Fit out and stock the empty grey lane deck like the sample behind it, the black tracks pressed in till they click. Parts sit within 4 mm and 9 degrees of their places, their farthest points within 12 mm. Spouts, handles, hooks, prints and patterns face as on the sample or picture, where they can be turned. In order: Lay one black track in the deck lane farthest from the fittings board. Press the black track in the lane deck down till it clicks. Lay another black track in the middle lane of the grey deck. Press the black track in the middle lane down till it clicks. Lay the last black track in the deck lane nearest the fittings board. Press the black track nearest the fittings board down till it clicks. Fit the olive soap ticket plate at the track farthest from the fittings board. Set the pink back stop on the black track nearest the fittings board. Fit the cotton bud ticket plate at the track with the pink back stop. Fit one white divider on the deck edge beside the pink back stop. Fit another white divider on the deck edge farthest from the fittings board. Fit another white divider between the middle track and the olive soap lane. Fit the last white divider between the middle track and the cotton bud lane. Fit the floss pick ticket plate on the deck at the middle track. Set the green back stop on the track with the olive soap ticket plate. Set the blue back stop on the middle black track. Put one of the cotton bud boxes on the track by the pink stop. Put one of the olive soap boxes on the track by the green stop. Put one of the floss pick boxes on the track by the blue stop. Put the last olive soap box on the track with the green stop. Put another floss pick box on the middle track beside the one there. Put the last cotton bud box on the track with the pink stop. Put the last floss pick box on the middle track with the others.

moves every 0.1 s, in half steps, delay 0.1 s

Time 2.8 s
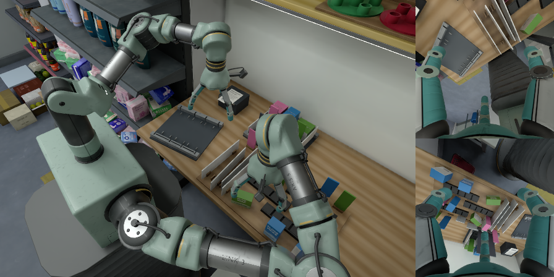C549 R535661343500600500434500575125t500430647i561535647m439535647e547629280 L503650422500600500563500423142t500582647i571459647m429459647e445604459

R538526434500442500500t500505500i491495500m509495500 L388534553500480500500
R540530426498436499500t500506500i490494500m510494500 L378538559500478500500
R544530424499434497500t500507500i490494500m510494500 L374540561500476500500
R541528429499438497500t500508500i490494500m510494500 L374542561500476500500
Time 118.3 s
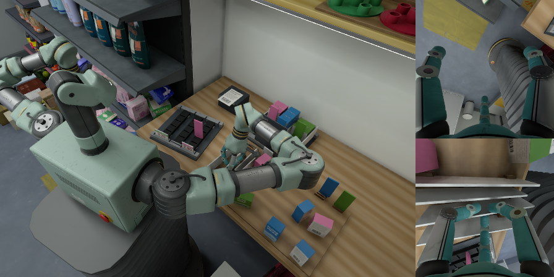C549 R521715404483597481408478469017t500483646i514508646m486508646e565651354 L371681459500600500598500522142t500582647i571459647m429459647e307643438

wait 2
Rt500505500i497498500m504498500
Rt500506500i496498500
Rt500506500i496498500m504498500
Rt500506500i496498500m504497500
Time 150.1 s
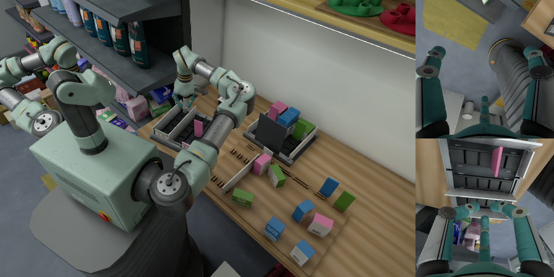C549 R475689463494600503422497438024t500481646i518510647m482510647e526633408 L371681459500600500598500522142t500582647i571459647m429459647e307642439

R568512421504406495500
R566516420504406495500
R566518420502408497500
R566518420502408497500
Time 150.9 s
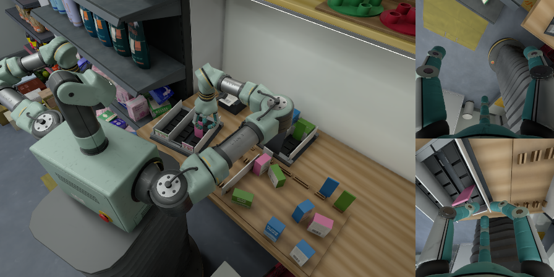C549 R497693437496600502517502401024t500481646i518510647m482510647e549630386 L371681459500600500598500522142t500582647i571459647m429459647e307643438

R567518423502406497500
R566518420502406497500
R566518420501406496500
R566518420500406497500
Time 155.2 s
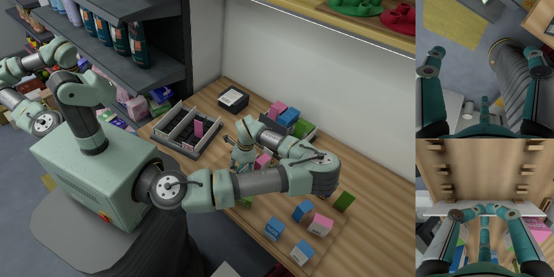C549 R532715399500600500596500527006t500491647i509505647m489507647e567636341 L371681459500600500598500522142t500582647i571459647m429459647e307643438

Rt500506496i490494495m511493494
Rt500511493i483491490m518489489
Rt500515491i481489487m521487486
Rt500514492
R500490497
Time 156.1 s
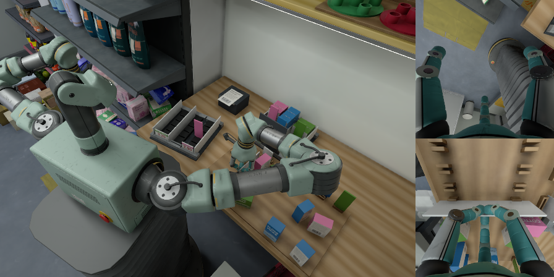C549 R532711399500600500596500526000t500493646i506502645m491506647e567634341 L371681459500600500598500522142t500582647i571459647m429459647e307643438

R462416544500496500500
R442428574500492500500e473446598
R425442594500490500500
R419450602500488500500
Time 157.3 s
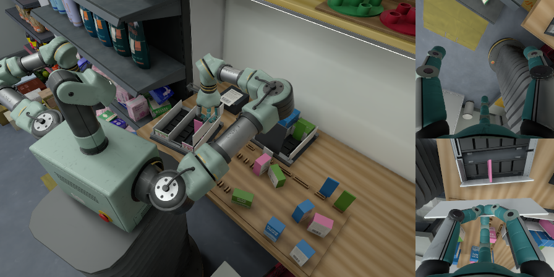C549 R497684442500600500591500542000t500493646i506502645m491506647e544615386 L371681459500600500598500522142t500582647i571459647m429459647e307642438

R418472601502488501500
R430504585502490501500
R450554560
R475590531
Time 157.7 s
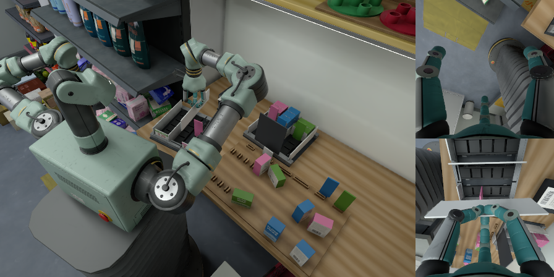C549 R484681458500600499588501548000t500493646i506502645m491506647e528613401 L371681459500600500598500522142t500582647i571459647m429459647e307642438

R491602511503498500500
R500588500
R501566496
R501540496
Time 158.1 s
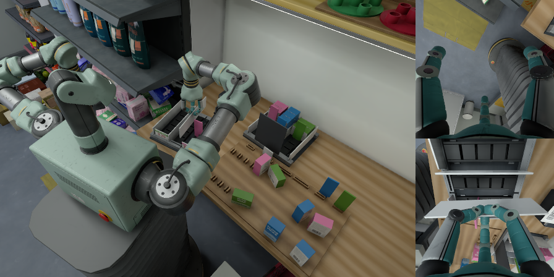C549 R482697461500600500587500549000t500493646i506502645m491506647e525623406 L372681459500600500598500522142t500582647i571459647m429459647e307642438

R500520497500500500500
R500504497
hold
hold
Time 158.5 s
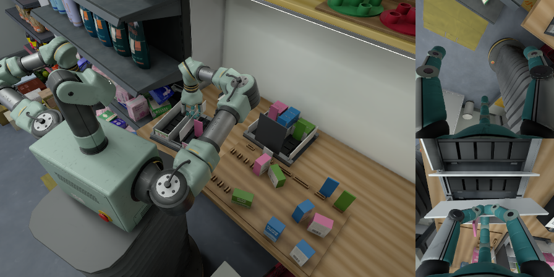C549 R482701461500600500587500549000t500493646i506502645m491506647e525627407 L371681459500600500598500522142t500582647i571459647m429459647e307642438

hold
hold
R501496496
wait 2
R502500494500504497500
R503506492497508495500
R501518493497510495500
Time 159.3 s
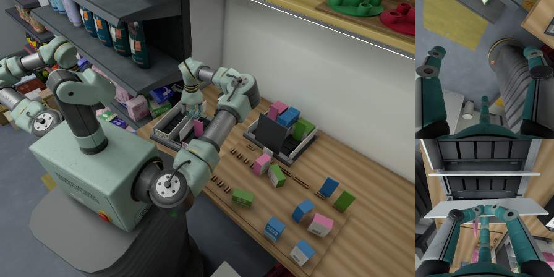C549 R482702461501600500588500548000t500493646i506502645m491506647e525627407 L371681459500600500598500522142t500582647i571459647m429459647e307642438

R499528494
R499538494
R501540496
R502532497
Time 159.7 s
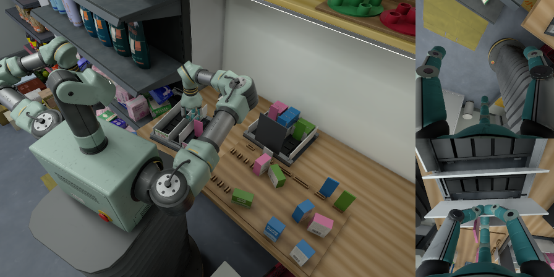C549 R482707460502600498590499545000t500493646i506502645m491506647e524629408 L371681459500600500598500522142t500582647i571459647m429459647e307642438

R501524496
R500520497
R500520497
R500522497
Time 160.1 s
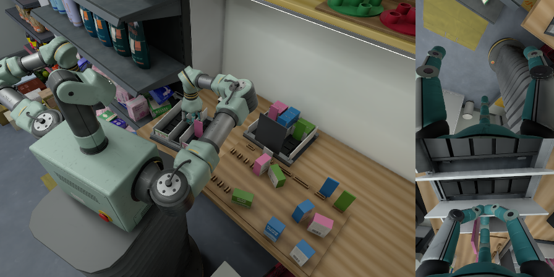C549 R482712460502600498589499545000t500493646i506502645m491506647e524632409 L371681459500600500598500522142t500582647i571459647m429459647e307642438

R501524496
R501518496m519488487
hold
hold
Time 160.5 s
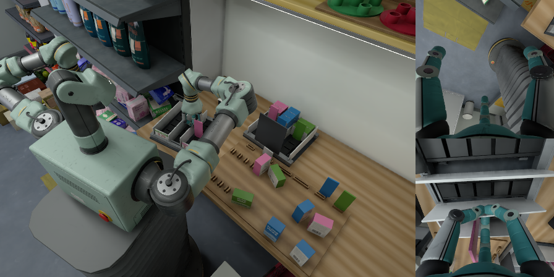C549 R482714461502600499590498545000t500493646i506502645m491507646e524635409 L371681459500600500598500522142t500582647i571459647m429459647e307642438

hold
hold
R501496493
R501482493
R501468493
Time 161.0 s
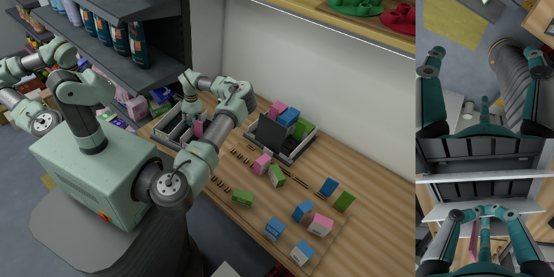C549 R482714461503600498589498545000t500493646i506502645m491507647e524635409 L371681459500600500598500522142t500582647i571459647m429459647e307642438

R499454494
R501446496
R500444497
R500450497
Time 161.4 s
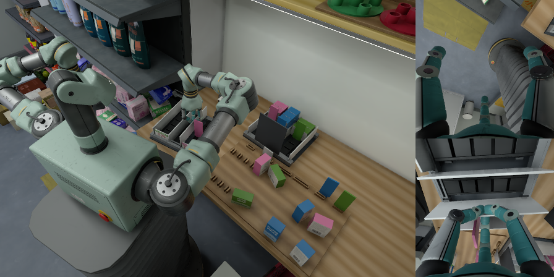C549 R482707460502600498589499545000t500493646i506502645m491506647e524631408 L371681459500600500598500522142t500582647i571459647m429459647e307642438

R500460497
R501474498
hold
hold
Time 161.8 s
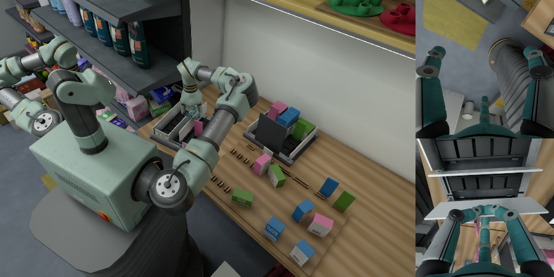C549 R482702460502600498589499545000t500493646i506502645m491506647e524626408 L371681459500600500598500522142t500582647i571459647m429459647e307642438

R501496496
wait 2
R500506497501502498500
R498518496501504496500
R498530496
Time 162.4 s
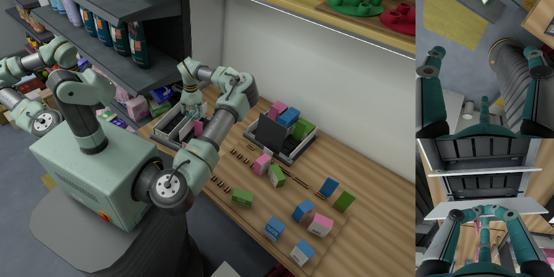C549 R482702460503600498590498544000t500493646i506502645m491506647e524626407 L371681459500600500598500522142t500582647i571459647m429459647e307642438

R498536496
R500536497
R500534497
R502524497
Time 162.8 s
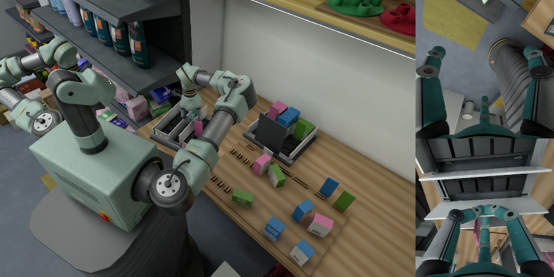C549 R482708460504600498590497543000t500493646i506502645m491506647e523629409 L371681459500600500598500522142t500582647i571459647m429459647e307642438

R501518496
R501516496
R500520497
R500522497
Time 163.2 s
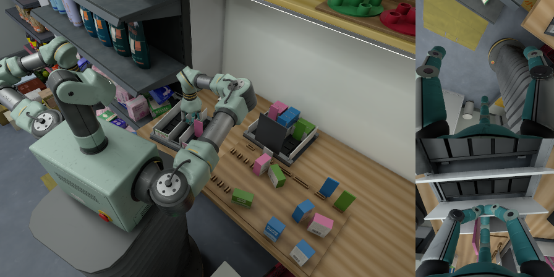C549 R482712460504600498590497543000t500493646i506502645m491506647e523632409 L371681459500600500598500522142t500582647i571459647m429459647e307642438

R500522497
R501516496
hold
R501510493500500500500
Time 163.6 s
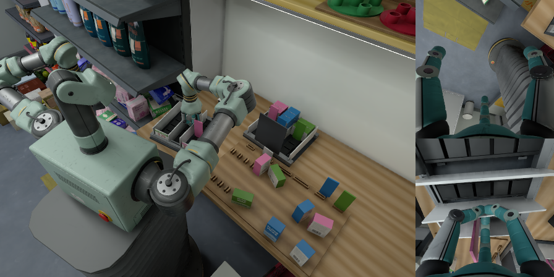C549 R482714461504600499590497543000t500493645i506502645m491507646e523634410 L371681459500600500598500522142t500582647i571459647m429459647e307642438

hold
hold
hold
R500496497
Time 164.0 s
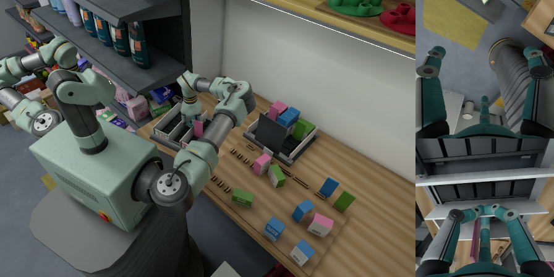C549 R482716460504600499590497543000t500493646i506502645m491506647e523635410 L371681459500600500598500522142t500582647i571459647m429459647e307642438

Rt500510495i487493492m514490491
Rt500503498i495498497m505497497
Rt500499500i501500500m499500500
Rt500498500i502501500m498501500
Rt500497500i503502500m498501500
Rt500496500i503502500m497502500
Rt500491500i508506500m492504499
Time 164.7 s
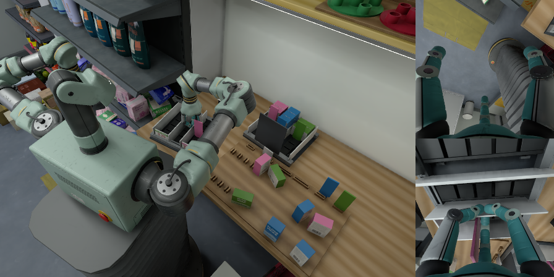C549 R482716460504600499590497543006t500490646i508503646m489508647e523635410 L371681459500600500598500522142t500582647i571459647m429459647e307642438

Rt500492500m494502499
Rt500494500i506505501m497501500
hold
R501496496
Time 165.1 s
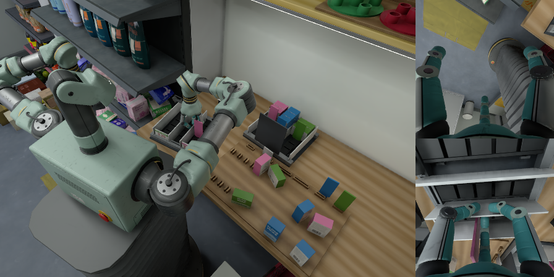C549 R482716460504600499590497543022t500481646i516508646m483510646e523635410 L371681459500600500598500522142t500582647i571459647m429459647e307642438

R501482496
R501464496
R501436498
R502414497
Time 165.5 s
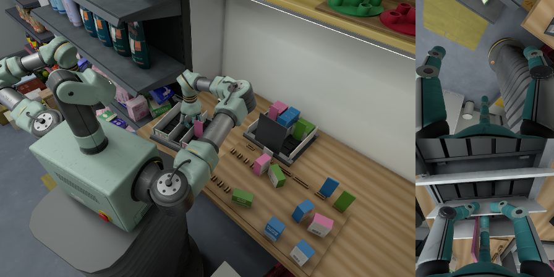C549 R482714460504600499590496543023t500480646i517510646m483510647e524633409 L371681459500600500598500522142t500582647i571459647m429459647e307642438

R512390494501498498500
R527382486500498497500
R558398472499494492500
R586430459499490489500
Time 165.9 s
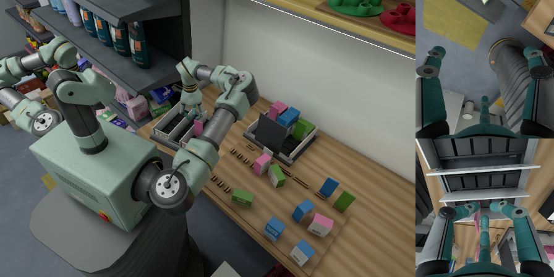C549 R484698460505600499590496544023t500480646i517510646m483510647e524623407 L371681459500600500598500522142t500582647i571459647m429459647e307642438

R611470447500486484500
R620500445498486483500
R624518443498486483500
R624526443498484483500
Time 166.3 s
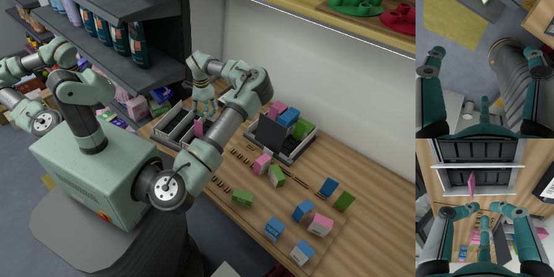C549 R500690453513599500586489549023t500480646i517510646m483510647e533614397 L371681459500600500598500522142t500582647i571459647m429459647e307642438

R624526443499484482500
R624528443499484482500e557510438
R623528442499486482500
R624528443498486483500
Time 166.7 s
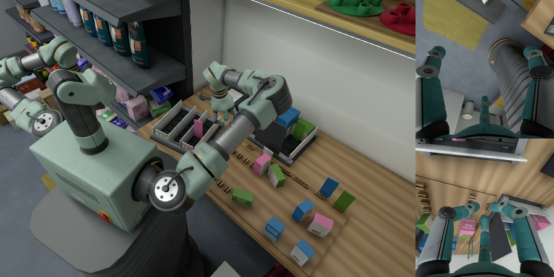C549 R521695444523597500580481557023t500480646i517510646m483510647e543614387 L371681459500600500598500522142t500582647i571459647m429459647e307642438

R624528443499486482500
R624526443499484482500
R622528443499484482500
R618528445498486483500e546532432
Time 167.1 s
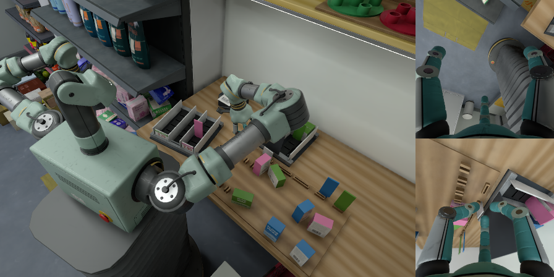C549 R542700435532595502573474563023t500480646i517510646m483510647e551616375 L371681459500600500598500522142t500582647i571459647m429459647e307643438

R603532451498488486500e542540441
R585536458499490489500
R555536472499494492500
R531534484499496494500
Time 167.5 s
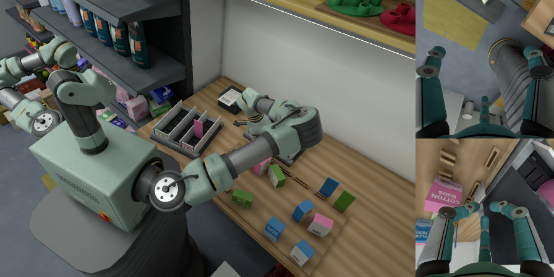C549 R560705427540592504565469569023t500480646i517510646m483510647e558621364 L371681459500600500598500522142t500582647i571459647m429459647e307642438

R511522493
hold
R500502497
hold
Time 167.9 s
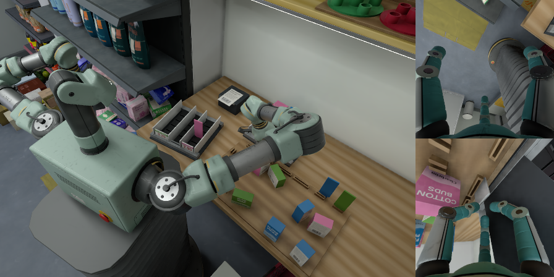C549 R564710425542591505563467570023t500480646i517510646m483510647e560624363 L371681459500600500598500522142t500582647i571459647m429459647e307642438

hold
hold
hold
R498498499
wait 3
Rt500503500i498499500m502498500
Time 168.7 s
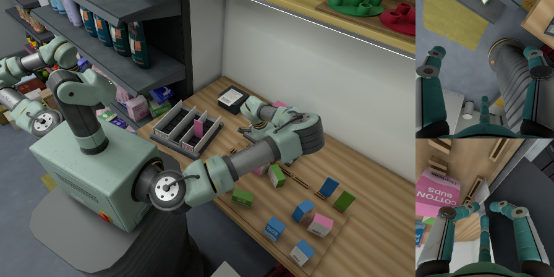C549 R564710425542591505563467570023t500480646i517510646m483510647e560624363 L371681459500600500598500522142t500582647i571459647m429459647e307642438

Rt500503499i495497498m505497498
Rt500502500i498499500m502499500
Rt500504499i495497498m506497498
R501498498t500499501i501501501m499500501
R501498498505500504500t500499501
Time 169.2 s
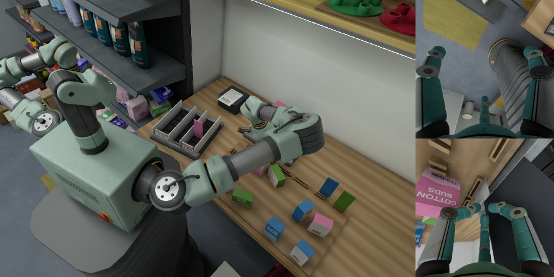C549 R564710425542591505563467570014t500485646i513507645m488507646e560624363 L371681459500600500598500522142t500582647i571459647m429459647e307642438

R502500497509502507500
R504502495517504514500m499501500
R504504495522504517500
R504504495527504521500
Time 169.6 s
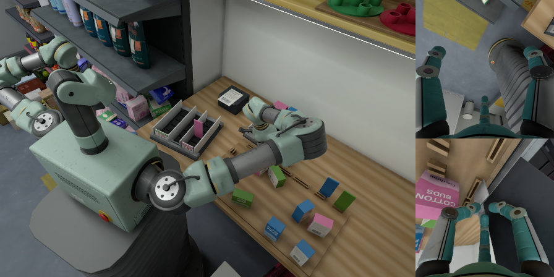C549 R564710426538592509566466568018t500483647i514509646m486508647e561625360 L371681459500600500598500522142t500582647i571459647m429459647e307642438

R504506495524504521500
R504514495519502518500
R502524497513502510500
R500534497
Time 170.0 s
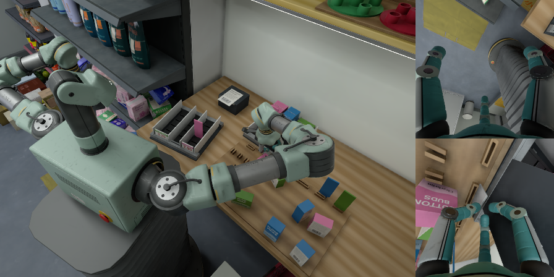C549 R564712426527594521571466562018t500483647i514509646m486508646e565630350 L371681459500600500598500522142t500582647i571459647m429459647e307642438

R498534499
R498524499502500501500
hold
hold
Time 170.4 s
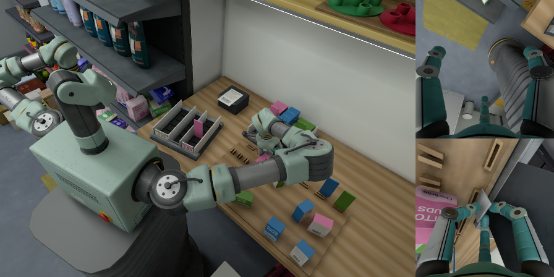C549 R564718426526594522571465561018t500483647i514509646m486508646e565634350 L371681459500600500598500522142t500582647i571459647m429459647e307642438

hold
Rt500505500i497498500m503498500
Ri496498500m504498500
Rt500506500i496497500m504498500
Rt500506500i496497500m504498500
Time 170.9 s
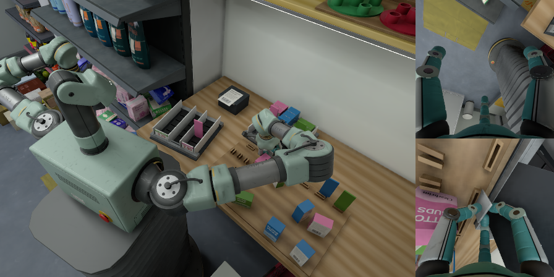C549 R564718426526594523571466561013t500486647i513508647m487507647e565634349 L371681459500600500598500522142t500582647i571459647m429459647e307642438

Rt500506500i496497500m504497500
Rt500500499i500499500m504497500
Ri500500499m505496499
Rm506496499
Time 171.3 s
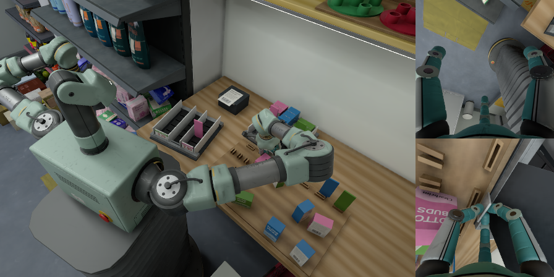C549 R564718426526594522571466561007t500489648i510506648m490506648e565634350 L371681459500600500598500522142t500582647i571459647m429459647e307642438

Rt500507498i495497498m504497498
Rt500512496i489494495m507495495
Rt500515493i486491492m511492491
Rm511491491
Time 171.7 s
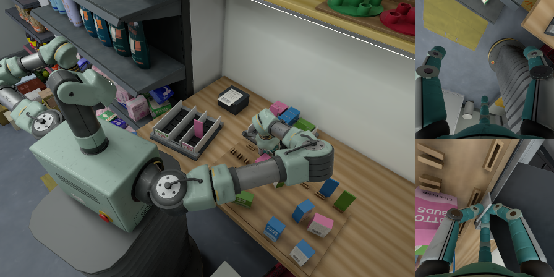C549 R564718426526594522571466561003t500489647i508506646m494505647e565634350 L371681459500600500598500522142t500582647i571459647m429459647e307642438

R500494497
R500480497t500512494i490491493
R498462499i490490493m510490492
R487444500502510501500
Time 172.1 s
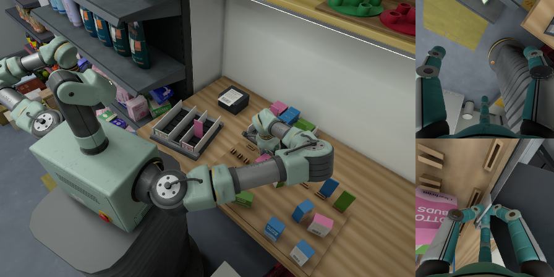C549 R564717426526594522571466561002t500490647i507506646m494505646e565634349 L371681459500600500598500522142t500582647i571459647m429459647e307642438

R470432502503522505500
R439440506504546511500
R412452512506568518500
R392466517508582522500
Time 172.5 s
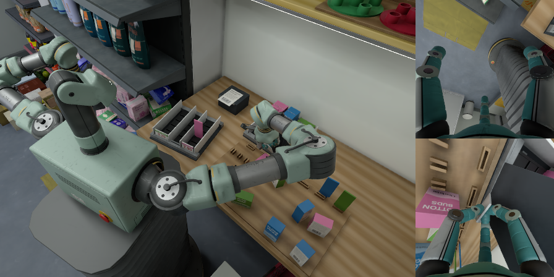C549 R560708426526594521578467552001t500490647i507505646m494505646e565629350 L371681459500600500598500522142t500582647i571459647m429459647e307642438

R387472517510588523500
R385474516510590523500i491490493m509489492
R385474513510592523500
R385472513510592523500
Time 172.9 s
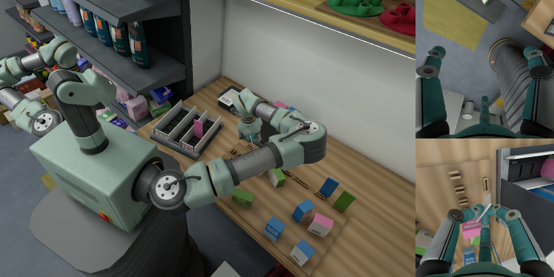C549 R542703429522596514597476508001t500490647i507505646m494505646e561628361 L371681459500600500598500522142t500582647i571459647m429459647e307642438

R385472513511592522500
R385472513509592520500
R385472513508592519500
R385472516505592517500t500513493i492490493m508489493
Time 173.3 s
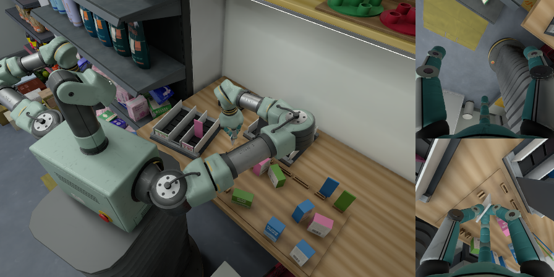C549 R523699431516598509589489456001t500490647i507505646m494504646e557628372 L371681459500600500598500522142t500582647i571459647m429459647e307642438

R385472516503592515500
R385474516500594513500
R386474514498594512500
R386474514497594510500
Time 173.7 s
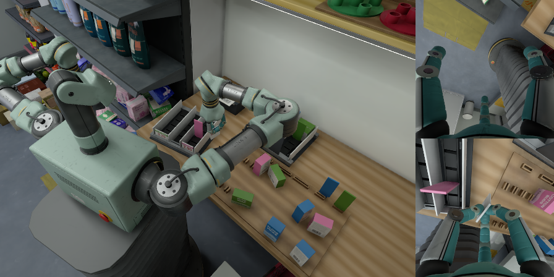C549 R503694434511599504556497417001t500490647i507505645m494504646e549630385 L371681459500600500598500522142t500582647i571459647m429459647e307642438

R385472513495594509500
R385472513495594509500
R385474513495594509500i493489494m507489494
R386482514498594509500
